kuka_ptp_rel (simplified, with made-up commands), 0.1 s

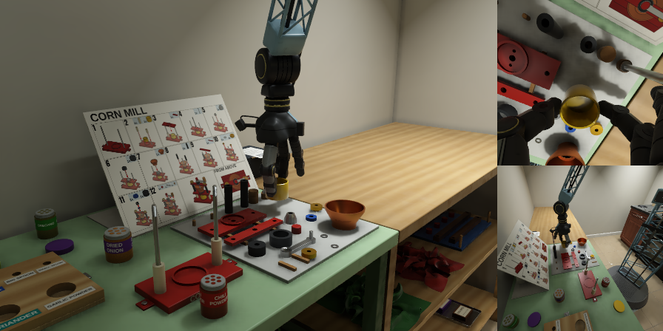R joints 32 67 -6 84 12 30 45, 655 -438 85, 0 0 -100, 1 -100 0, 49, tips 0 -38 176, 30 107 170, 0 35 178, -30 107 170. Torso joints 810. Camera 320 546 431, 37 -89 -28, -92 -38 -1

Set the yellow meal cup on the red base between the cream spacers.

PTP_REL {A1 -0.27, A2 -2.47, A3 -0.26, A4 1.38, A5 -0.17, A6 1.10, A7 0.17}
GRIP(34.7)
SET_index({index_x 0.0, index_y -3.0, index_z 0.7})
SET_ring({ring_x 0.0, ring_y -2.7, ring_z 1.5})
SET_torso({t1 -1.7})
